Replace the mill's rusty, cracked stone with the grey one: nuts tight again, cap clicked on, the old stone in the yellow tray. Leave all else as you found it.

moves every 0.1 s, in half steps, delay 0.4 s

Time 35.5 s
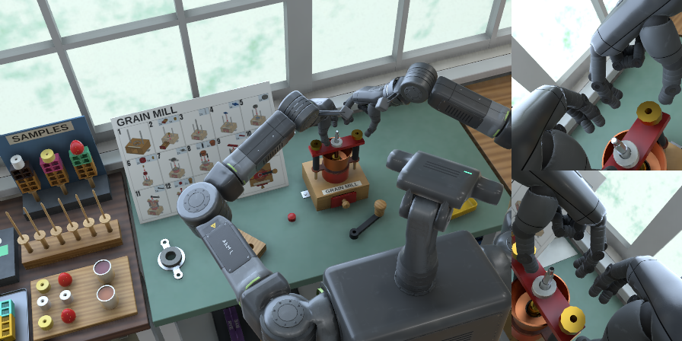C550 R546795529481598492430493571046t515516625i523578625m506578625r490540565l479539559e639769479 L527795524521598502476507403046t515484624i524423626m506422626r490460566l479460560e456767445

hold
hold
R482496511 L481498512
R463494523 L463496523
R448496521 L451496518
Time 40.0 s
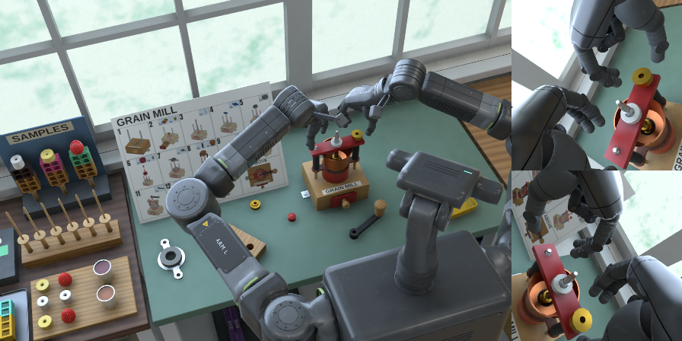C550 R545789523500600500420500560046t515517625i523578625m506578625r490540565l479539559e635762482 L518789515500600500461500408046t515484624i524423626m506422626r490460566l479460560e451759442

hold
Li500498500m500501499
Lt500506501i498491501m499511495
Lt500517501i495481501m499526480
Lt500524499i495476499m500532460
Lt500522498i494481497m500520461
Li495490497m501509474
Lm501501488
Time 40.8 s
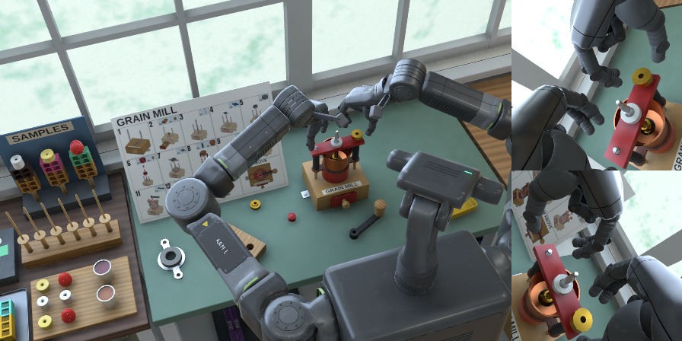C550 R545789523500600500420500560046t515517625i523578625m506578625r490540565l479539559e635762481 L518789515500600500461500408051t515490625i522413627m505435619r490460566l479460560e451759442

Lm501501494
Lm500500496
L490500495503502503500t500490502i500505502
L474504489505506509500t500484502i500511502
L453512482506512515500t500485501i500511501
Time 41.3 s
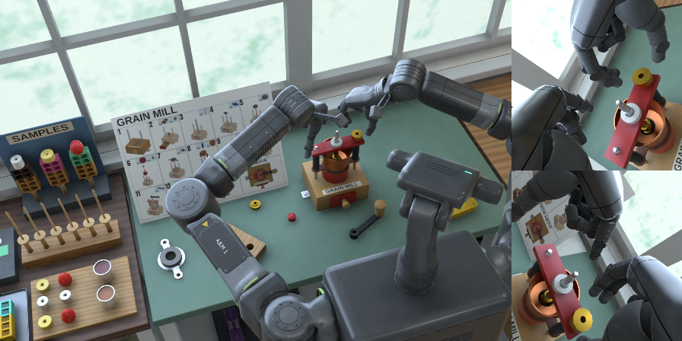C550 R545789523500600500420500560046t515517625i523578625m506578625r490540565l479539559e635762481 L518789515500600500461500408071t515512623i515394624m506456576r490460566l479460560e451759442

L435520477510518520500t500489500i500512500
L422530475514522525500t500491500i500510500
L419538473516522527500t500490500i500512500
L422546475516522527500t500495500i500510500e447516445
L428552475516522527500t500497500i500504500
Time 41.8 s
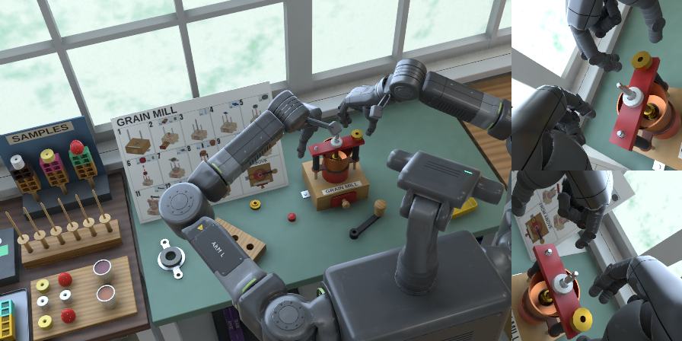C550 R545789523500600500420500560046t515517625i523578625m506578625r490540565l479539559e635762481 L510792513491599505454500411048t515495625i515407625m506457575r490460566l479460560e445760438

L433560476518522526500t500498500i500503500
L439570478519524524500
L446576480519524524500i500505500m500500499
L455582482521522523500t501490499i501512499m500500497r500499498l500500498
L466586485523522521500t500498500i500502500m500500499r500499500l500501500
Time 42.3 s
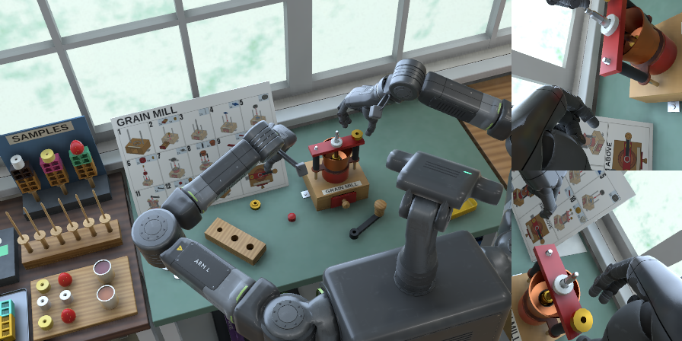C550 R544789522500600500420500560046t515517625i523578625m506578625r490540565l479539559e635762482 L490804508471593523438500422034t515487625i515420626m506457575r490460566l479460560e432766424

L476588488522522519500t500501500i500496500m500500501r500500501
L487574491519518515500
L494558493514514513500
L499536496510510507500e500516492
Le499502496
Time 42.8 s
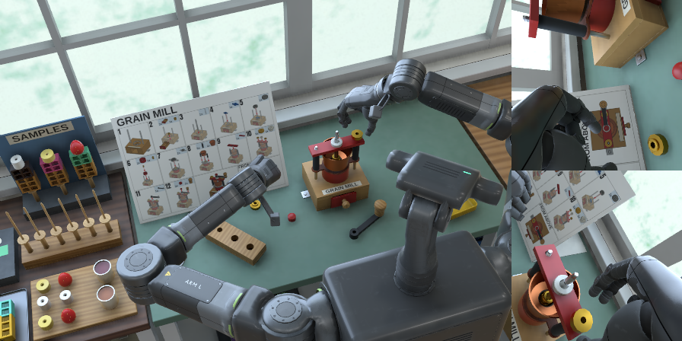C550 R544789522500600500420500560046t515517625i523578625m506578625r490540565l479539559e635762482 L479825505461580546423500436027t515483625i515425625m506457573r490460566l479461559e426777411

hold
R501496498
hold
L501498498
hold
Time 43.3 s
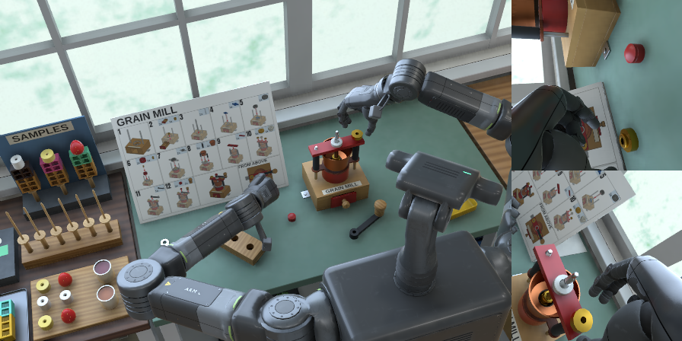C550 R544789523500600500420500560046t515517625i523578625m506578625r490540565l479539559e635762482 L478833505461573555419500442031t515485625i515421625m506457574r490460566l479461560e425781408

L501506498
L500522500
L502536499501498502500
L502538499
L501526498500500500500
L499510498
hold
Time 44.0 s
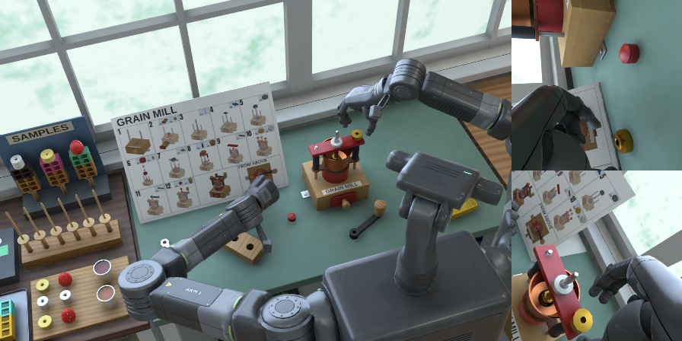C550 R544789522500600500420500560046t515517625i523578625m506578625r490540565l479539559e635762482 L478837505460573555419500441031t515485625i515421625m506457574r490460566l479461560e426783408

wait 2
L502498499
Lt500494500i500505500
hold
Li500505500
Lt500495500i500505500
Lt500495500i500505500
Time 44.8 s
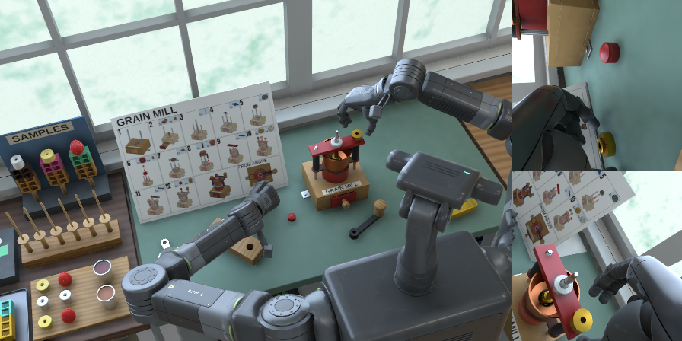C550 R544789522500600500420500560046t515517625i523578625m506578625r490540565l479539559e635762482 L478841505460573555419500441031t515485625i515421625m506457574r490460566l479461560e427786408

Li500505500
Lt500495500i500505500
Lt500495500i500505500
Lt500495500i500505500
Lt500498499i500502499
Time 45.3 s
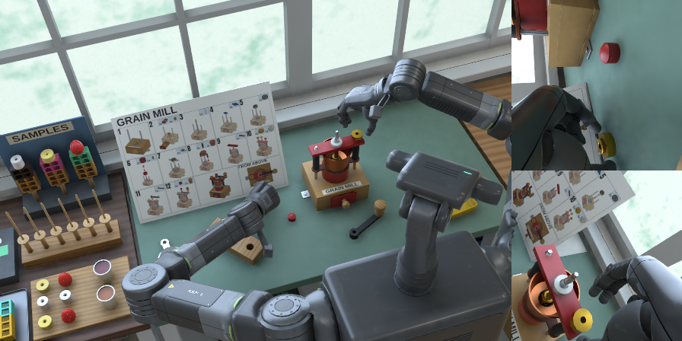C550 R544789522500600500420500560046t515517625i523578625m506578625r490540565l479539559e635762482 L478841505460573555419500441018t515476625i516429625m506457574r490460566l479461560e427786408

Lt500494498i500506498m500500499r500500498l500499499
Lt501489497i501510497m500500497r500500497l501500497
Lt501488497i501511497
Lm500500497r500500497l501500497
Lt501491498i501509498m500500497r500500497l501500497
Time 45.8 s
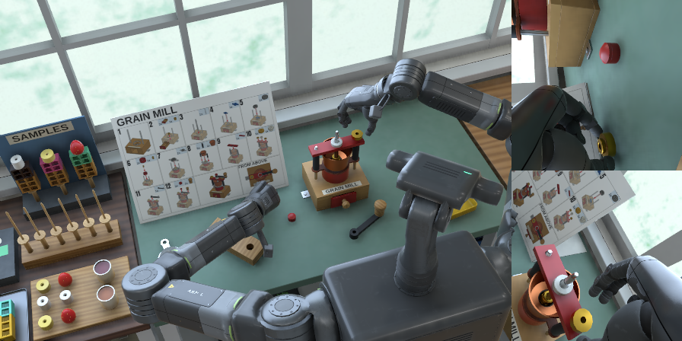C550 R544789522500600500420500560046t515517625i523578625m506578625r490540565l479539559e635762482 L478841505460573555419500441013t515473625i515433626m506457574r490460566l479461560e427786408

Lt501495499i501505499m500500497
Lm500500497r500500497l500499498
Lm500500497r500499498
hold
L499500498
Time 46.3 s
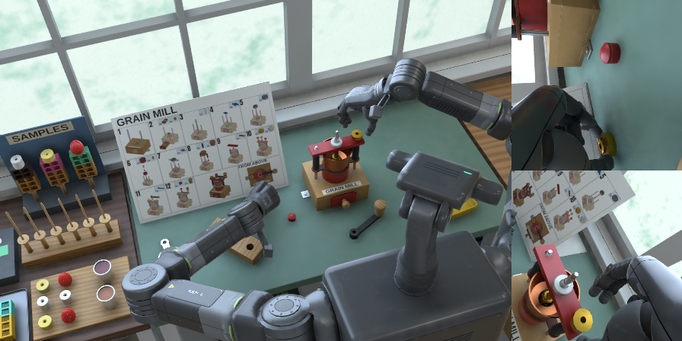C550 R544789522500600500420500560046t515517625i523578625m506578625r490540565l479539559e635762482 L478841505460573555419500441011t515472624i515434625m506456570r490460561l479461555e427786408

L500500500i500505499m500499499r499499499l500499500
hold
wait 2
L499486498
L499476498498498499500
L500472500490494493500
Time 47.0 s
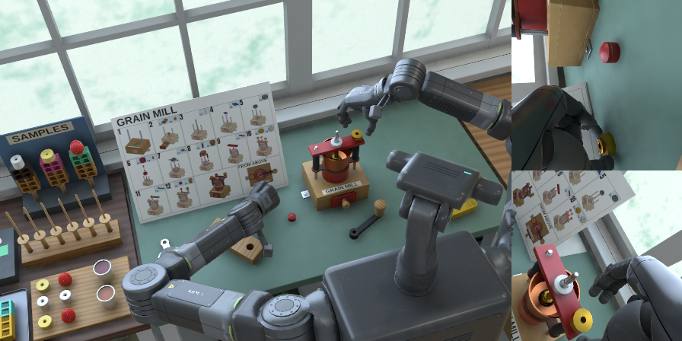C550 R544789522500600500420500560046t515517625i523578625m506578625r490540565l479539559e635762482 L478841505460573555419500441013t515472624i515433625m506456566r490459559l479459553e427786408

L502478501481490485500
L501480502475486480500
L500482500475484478500
L499480498474484476500
L499482498474484474500
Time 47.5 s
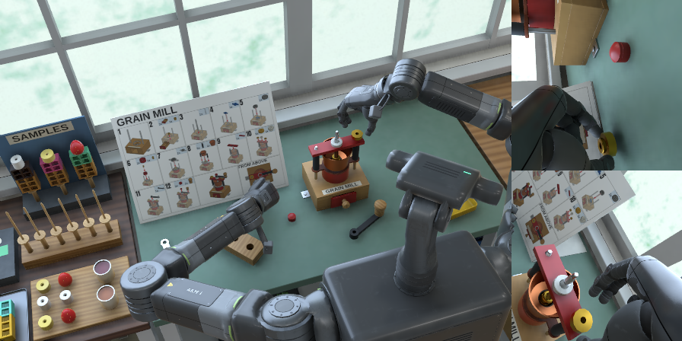C550 R544789522500600500420500560046t515517625i523578625m506578625r490540565l479539559e635762482 L478838505461577550421500439012t515472624i515434625m506456566r490459559l478459553e426782410

L501482496474484474500
L502486493476484474500
L500486492476484474500
L500488492478484473500
L500488492478484473500
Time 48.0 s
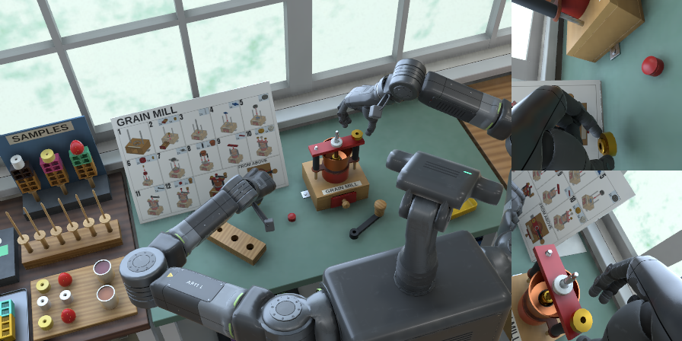C550 R544789522500600500420500560046t515517625i523578625m506578625r490540565l479539559e635762482 L478835504474593526430500429012t515472624i515434625m506456566r490459559l478459553e427776414

L501494489479484471500
L499494490479484471500
L499498488481484470500e499504496
L499498488481484470500
L498502486482484468500
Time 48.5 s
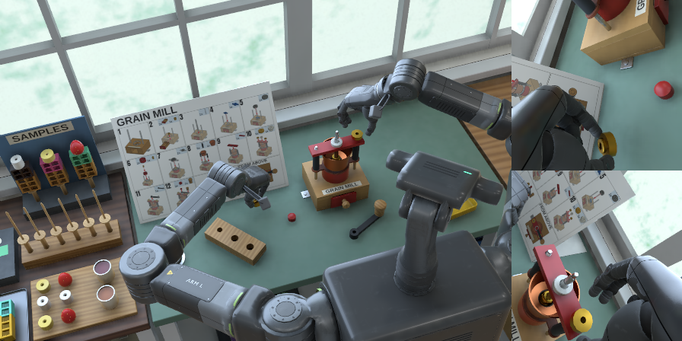C550 R544789522500600500420500560046t515517625i523578625m506578625r490540565l479539559e635762481 L479832502495600504441500420012t515472624i515434625m506456566r490459559l478459553e427776414

L499502488482484468500
L499506488485484469500t499494499i501506499r500499500
L499506490485484469500
L499512490486484467500
L498512492486484467500
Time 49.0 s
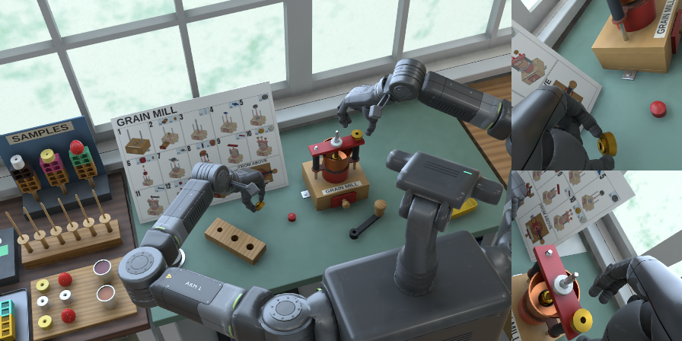C550 R544789522500600500420500560046t515517625i523578625m506578625r490540565l479539559e635762481 L479832498523597488452500412012t515472624i515434625m506456566r490459559l478459553e426779412

L498514492488482466500
L498514492489484468500
L498514494491486469500t502494499i501507499
L497510497493488475500
L499506498494492481500
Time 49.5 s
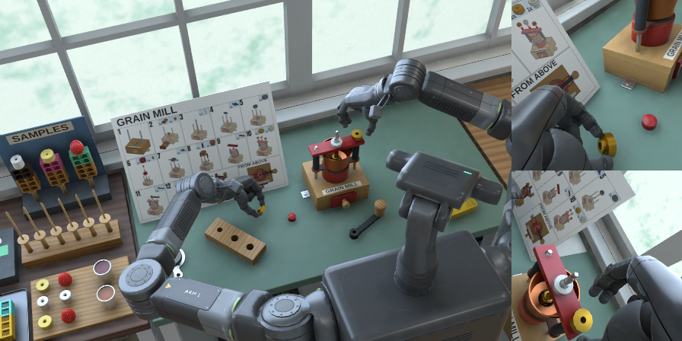C550 R544789522500600500420500560046t515517625i523578625m506578625r490540565l479539559e635762481 L480835496551584481465500406012t514472624i515434625m506456566r490458559l478459554e426785408

L501502498497496490500
L502500499
hold
hold
hold
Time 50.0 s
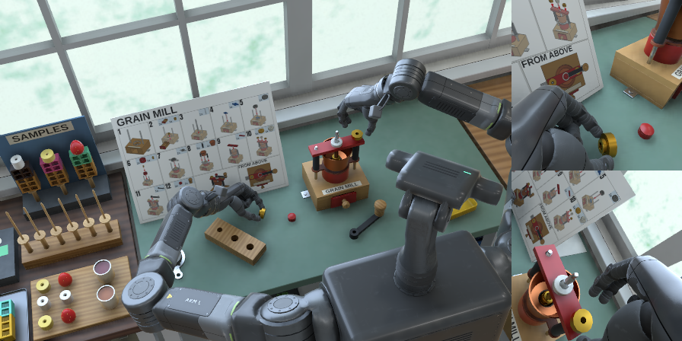C550 R544789522500600500420500560046t515517625i523578625m506578625r490540565l479539559e635762481 L480837495570569482475500403012t514472625i515434626m506456566r490458559l478459554e427791405

hold
hold
L503496497
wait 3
L500502500501500496500
L500506500499500490500
L499510498497500488500
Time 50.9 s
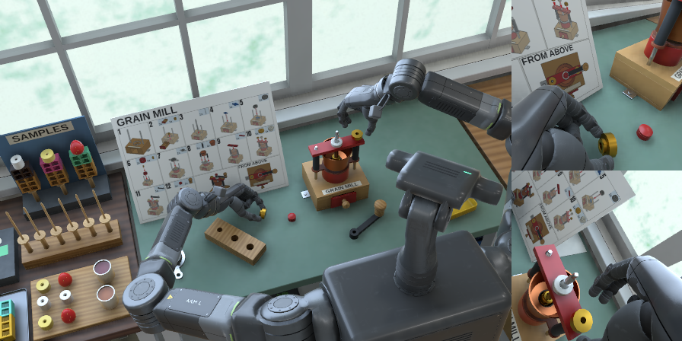C550 R544789522500600500420500560046t515517625i523578625m506578625r490540565l479539559e635762481 L480837495570569482476500403012t514472625i515434626m506456566r490458559l478459554e427791405

L499508498497500490500e506508507
L502508499498500494500
L502508499
hold
hold
hold
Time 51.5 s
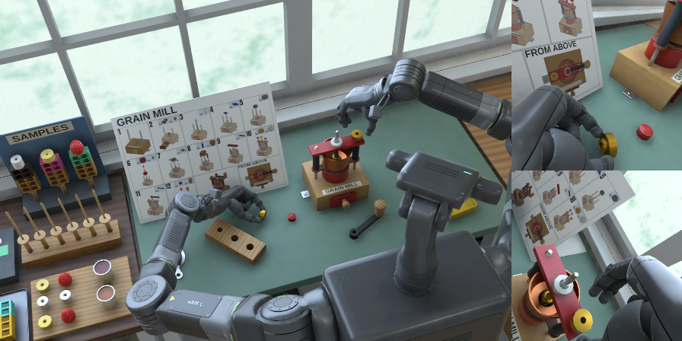C550 R544789522500600500420500560046t515517625i523578625m506578625r490540565l479539559e635762481 L480840495575563481476500403012t515472625i515434626m506456566r490458559l478459554e429793406

hold
Lt501495499i500504499
L501498498500498500500t500498500i500501500
Lt500501500i500499500
L501498498500500500500t500501500i500499500
Lt500502500i500498500
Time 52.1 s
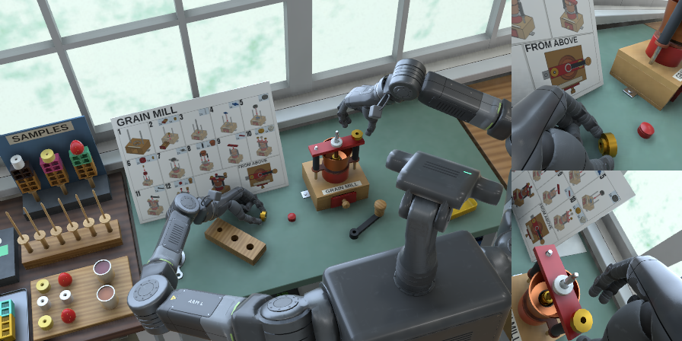C550 R544789522500600500420500560046t515517625i523578625m506578625r490540565l479539559e635762481 L480841495576563481476500403012t515472625i515434626m506456566r490458559l478459554e429794406

L502494499t500503500i500498500
L502484499t500506500i500495500m500500501r500500501l500500501
L502470499t500510500i500491500m500502504r500500502l500502503
L501456498t501509500i500491500m500500505r500499503
L501454498m500500506r500499503l501501504
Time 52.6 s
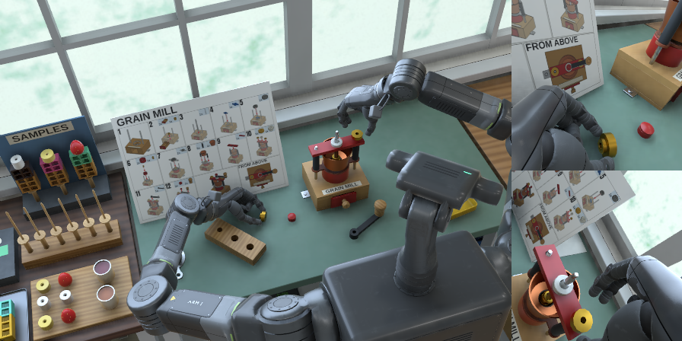C550 R544789522500600500420500560046t515517625i523578625m506578625r490540565l479539559e635762481 L480841495576563481476500403015t514474625i515432626m506456566r490458559l478459554e429794406

L499468498r500500502l501501502
Lm500500503r500500502l501500502
Ll500500502
Lr500501501
Lm500500501r500501501
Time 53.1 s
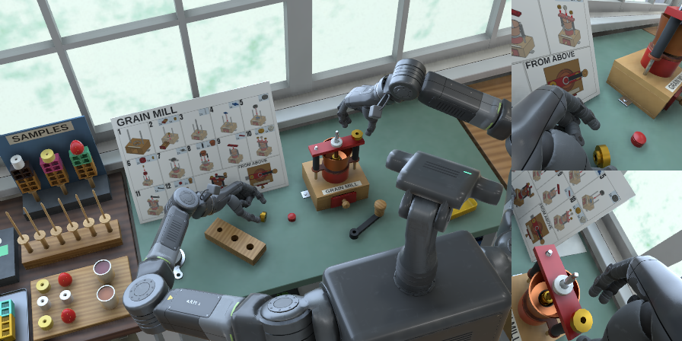C550 R544789522500600500420500560046t515517625i523578625m506578625r490540565l479539559e635762481 L480832495576563481476500403031t515485625i515422626m506456572r490457562l479461557e427790405

L504496499501500504500
L504494499503502512500r500501501
L505492496506502521500
L507492496508500529500r500501501
L509492495508500535500e485458500
L510492497509500537500
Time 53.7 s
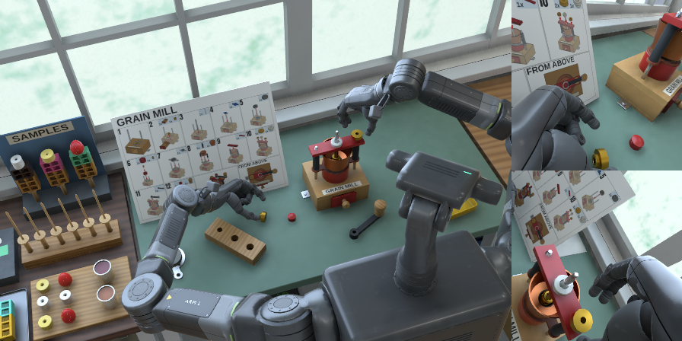C550 R544789522500600500420500560046t515517625i523578625m506578625r490540565l479539559e635762481 L480832495575564481476500403031t515485625i515421626m506456574r490459565l478461560e427789405

L510492497509500539500
L509494495509500539500
L511494495509502539500
L511494495511502538500
L512494497511502538500
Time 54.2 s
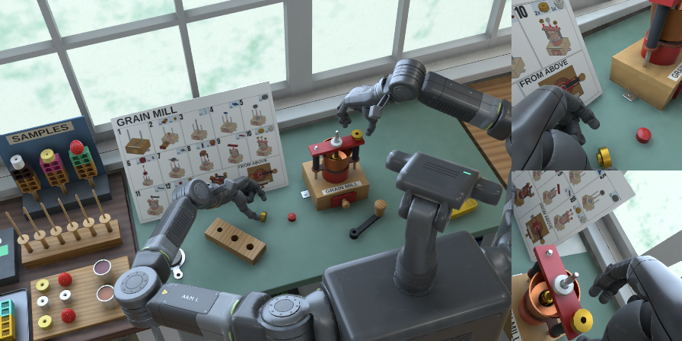C550 R544789522500600500420500560046t515517625i523578625m506578625r490540565l479539559e635762482 L481831495554583486475500403031t515485625i515421626m506456574r490460566l478461560e424780405

L509496495509500539500
L511496495509500539500
L511496495511500538500
L512496497511502538500e512486528
L510498497509502539500
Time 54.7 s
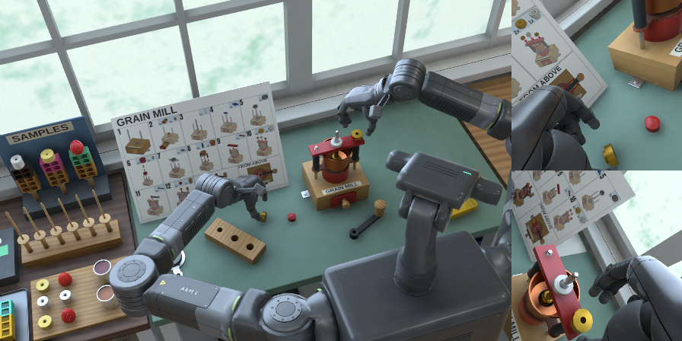C550 R544789522500600500420500560046t515517625i523578625m506578625r490540565l479539559e635762482 L482831495523597494475500403031t515485625i515421626m506456574r490460566l478461560e424774408

L510498497509500539500
L511500495511500538500
L511500495511502538500
L509502495509502539500
L509504495509500539500
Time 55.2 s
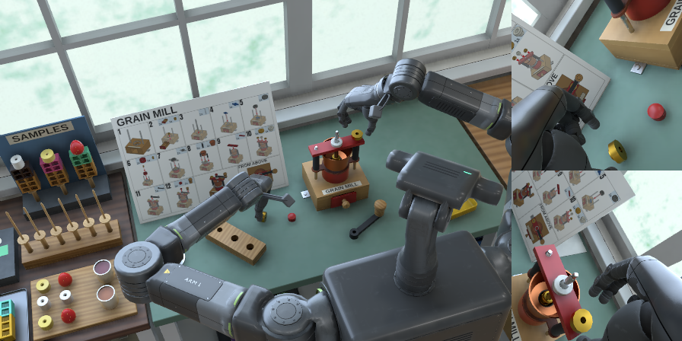C550 R544789522500600500420500560046t515517625i523578625m506578625r490540565l479539559e635762482 L483831494490599503474500403031t515485625i515421626m506456574r490460566l478461560e427771415

L509504495511500538500
L509504495511500538500
L506504498511500537500e533502541
L505504496507500531500
L503502497505502524500
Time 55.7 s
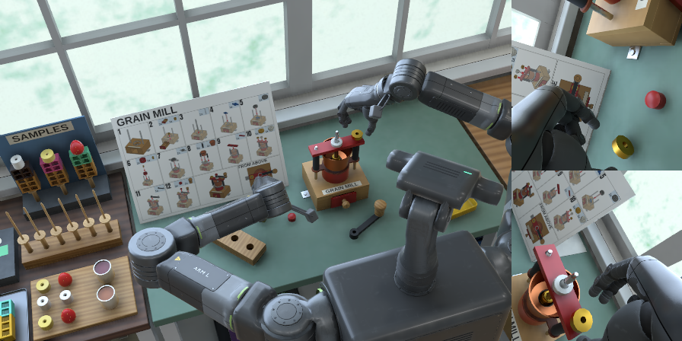C550 R544789522500600500420500560046t515517625i523578625m506578625r490540565l479539559e635762482 L484831494458590512474500404031t515485625i515421626m506456574r490460566l478461560e433773424

L501502498504502515500
hold
L499498498
hold
hold
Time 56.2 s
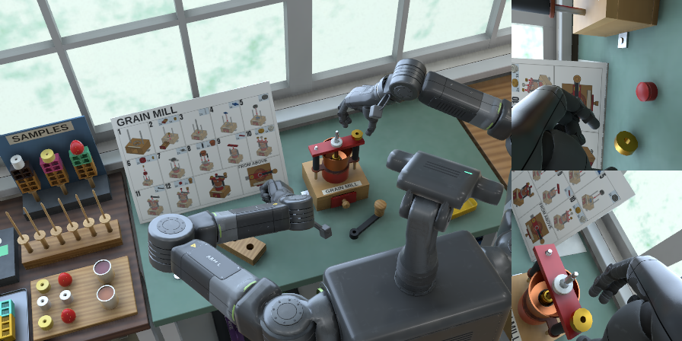C550 R545789523500600500420500560046t515517625i523578625m506578625r490540565l479539559e635762482 L485832494436574518473500404031t515485625i515421626m506456574r490460566l478461560e439774431

hold
hold
hold
L498498499
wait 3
L499516498
L499534496500498500500
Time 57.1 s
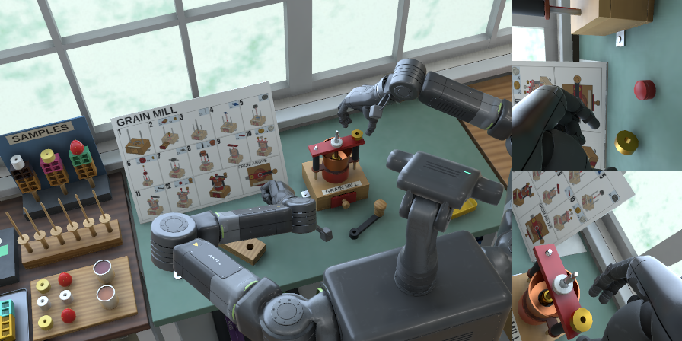C550 R545789523500600500420500560046t515517625i523578625m506578625r490540565l479539559e635762482 L484832494434573519473500404031t515485625i515421626m506456574r490460566l478461560e439774431

L499542496
L501534498
L501520498
hold
hold
Lt500496499i500504499
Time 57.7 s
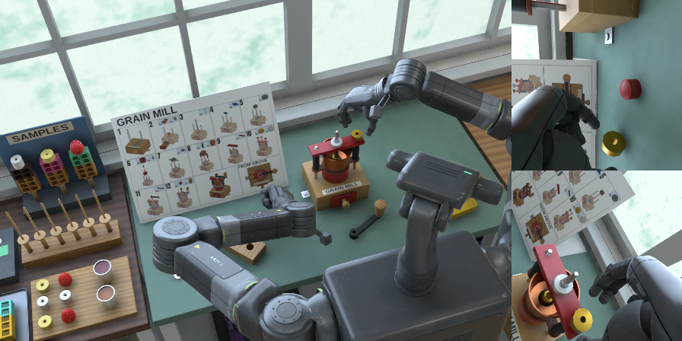C550 R544789523500600500420500560046t515517625i523578625m506578625r490540565l479539559e635762482 L484839494434573518474500404031t515485625i515421626m506456574r490460566l478461560e440778431

Lt500494499i500506499
Li500506500
Lt500496500i500504500
Lt500497500i500504500
Lt500497500i500505500
Lt500497500i500505500
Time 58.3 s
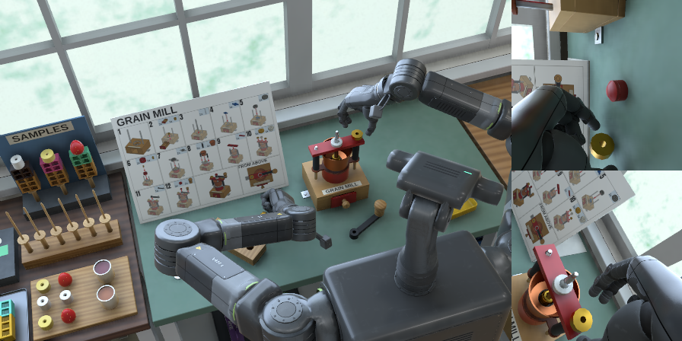C550 R544789522500600500420500560046t515517625i523578625m506578625r490540565l479539559e635762482 L484841494434573518474500404025t515481624i515426625m506456574r490460566l478461560e440779431

Lt500497500i500505500
Lt500497500i500505500
Lt500496500i500505500
Li500503500
Li500504499m500500499l500500499
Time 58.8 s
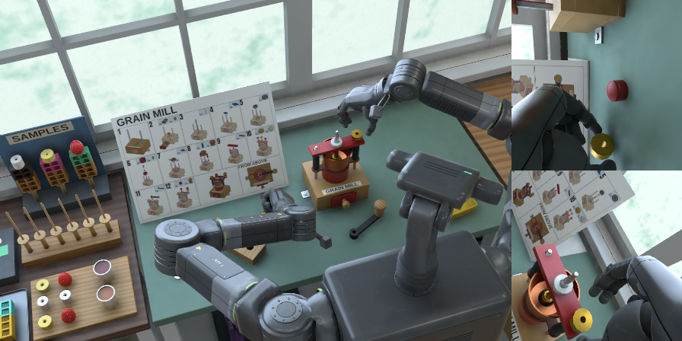C550 R544789522500600500420500560046t515517625i523578625m506578625r490540565l479539559e635762482 L484840494434573518474500404018t515477624i515432625m506456574r490460566l478461560e440779431

Lt500492498i501509497m500500497r500500498l500500498
Lt501488497i502513496r500500497l501500497
Lm500500497
Lt501486497i502512497m500500497r500500497l501499497
Lm500500497r500500497
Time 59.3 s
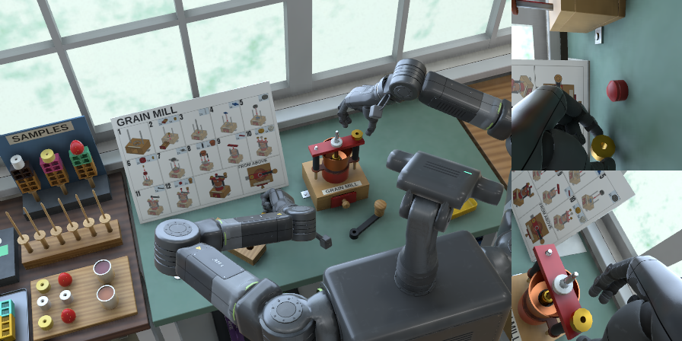C550 R544789522500600500420500560046t515517625i523578625m506578625r490540565l479539559e635762482 L484840494434573518474500404014t515475624i515435626m506456574r490460566l478461559e440779431

Lm500500497l501500498
Lt501487497i502513496m500500497r500500497l500500498
hold
L499492498m500500497r500499497l500500498
L499480498499500498500
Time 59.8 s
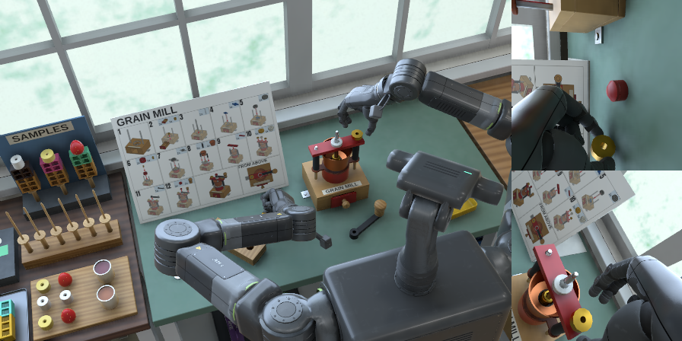C550 R544789522500600500420500560046t515517625i523578625m506578625r490540565l479539559e635762482 L484840494434573518474500404013t515474624i516436626m506456569r490460561l479460555e440779431

L500476500497500490500i501513496m500500497l500499498e488480493
L498482501494500481500
L494488500492500471500m500499498r499499499
L493490498490500465500
L494490500491500463500
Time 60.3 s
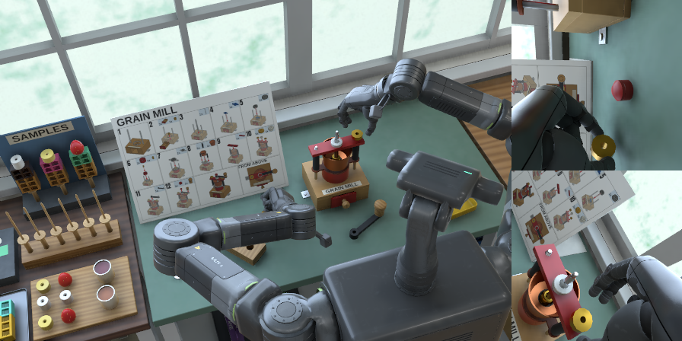C550 R544789523500600500420500560046t515517625i523578625m506578625r490540565l479539559e635762482 L484838494436575518473500404013t515474624i516436626m507456565r490459557l479460552e439777431

L494492500491500461500r500499499l500499499
L494492500491500461500
L494492500489500462500
L494492500489500462500e478488467
L492494500491500461500e480490468
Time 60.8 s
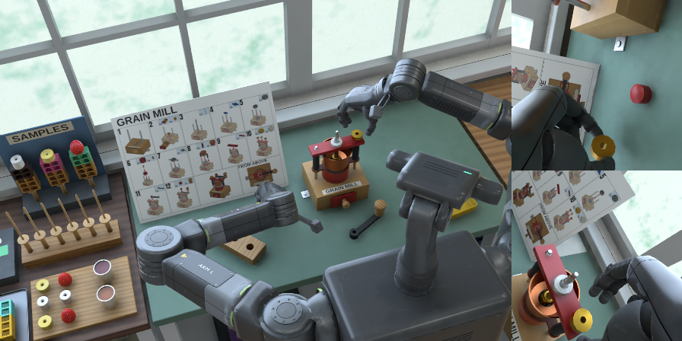C550 R544789522500600500420500560046t515517625i523578625m506578625r490540565l479539559e635762481 L484837494460591511473500404013t515474624i515436625m507455563r490458556l478459551e432774422

L490496501491500461500
L490498501489500462500
L492498500489500462500
L494500502491500463500
L494502500491500461500
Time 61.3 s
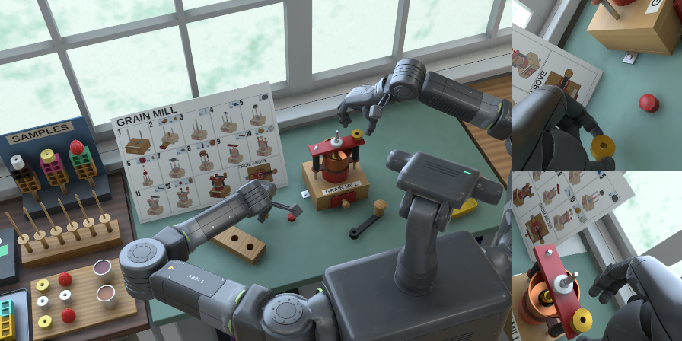C550 R544789522500600500420500560046t515517625i523578625m506578625r490540565l479539559e635762481 L483836494493600502473500404013t515474624i515436625m507455563r490458556l478458551e426772413

L494504500489500462500
L494504500489500462500
L494504500491500461500
L494504500491500461500
L496504499489500463500
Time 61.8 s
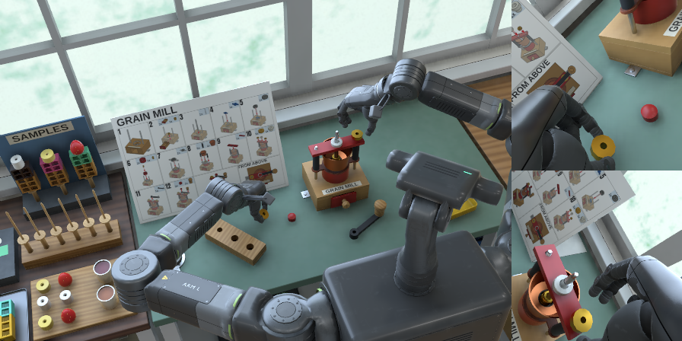C550 R544789522500600500420500560046t515517625i523578625m506578625r490540565l479539559e635762482 L482837494527596492473500404013t515474624i515436625m507455563r490458556l478458551e424774408

L498504501489500463500
L498504501489500463500
L498504501492500467500
L499502498495500474500
L499500498497500484500e505510503
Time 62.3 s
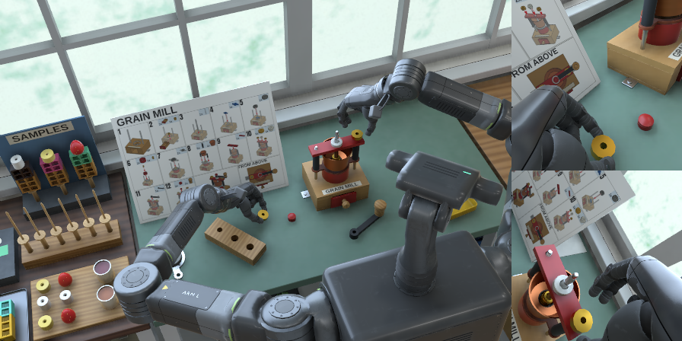C550 R544789522500600500420500560046t515517625i523578625m506578625r490540565l479539559e635762482 L482838494556581484473500404013t515474624i515436625m507455563r490458556l478458551e425783406

hold
hold
hold
hold
hold
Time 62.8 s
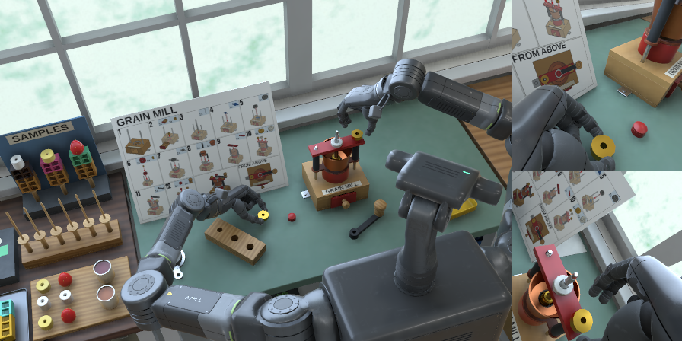C550 R544789522500600500420500560046t515517625i523578625m506578625r490540565l479539559e635762482 L482838494571568481473501404013t515474624i515436625m507455563r490458556l478458551e427788406

L504498499
L504498499498500501500
hold
L501498498
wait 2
L499506498502500499500
L499512498503500497500
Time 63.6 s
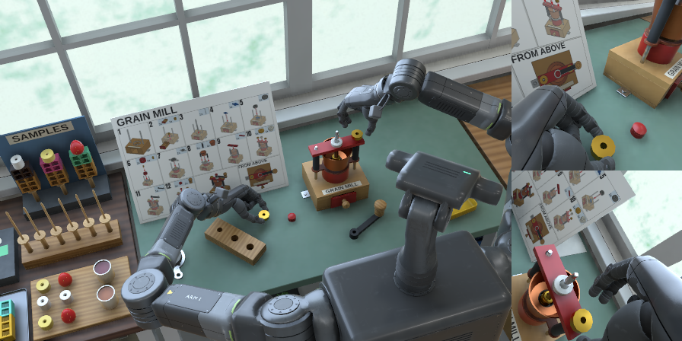C550 R544789522500600500420500560046t515517625i523578625m506578625r490540565l479539559e635762482 L482838494571568480473500404013t515474624i515436625m507455563r490458556l478458551e427788407

L501514498
L502508499
hold
hold
hold
hold
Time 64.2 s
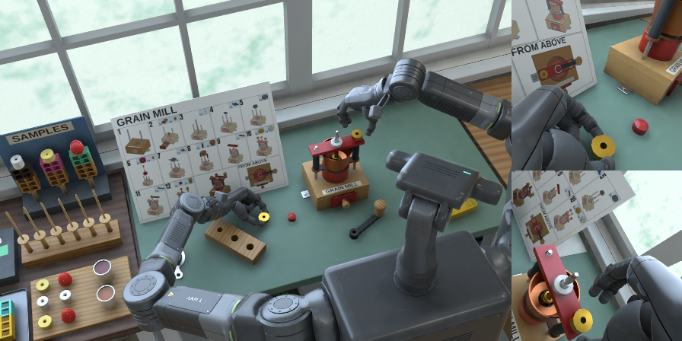C550 R544789522500600500420500560046t515517625i523578625m506578625r490540565l479539559e635762482 L482841494572567481473501404013t515474624i515436625m507455563r490458556l478458551e428790406

hold
L499496498
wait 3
Lt500493498i501507498
L502498499500498500500t499500500i500501500
Lt500501500i500499500
L501498498500500500500t500501500i500498500
Lt501502500i500498500
